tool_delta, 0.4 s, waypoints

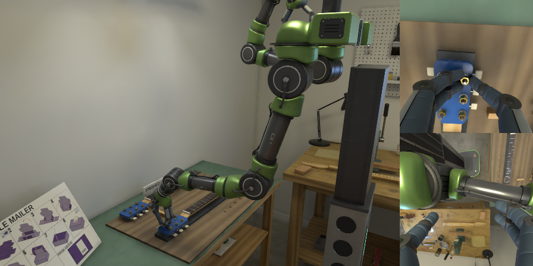R 435 -75 1463, 12 98 -13, -83 17 54, 90, tips 0 -54 146, 12 53 147, -12 53 147. L -156 744 1213, 0 100 0, -80 0 60, 7, tips 0 13 146, 12 -12 146, -12 -12 147. Base. Camera 1672, 0 27 96, 100 -1 0

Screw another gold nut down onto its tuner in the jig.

R501500500499500500501t500500500i500500500m500500500 L499499501500500500493t500491497i500506499m500507498 B500500500
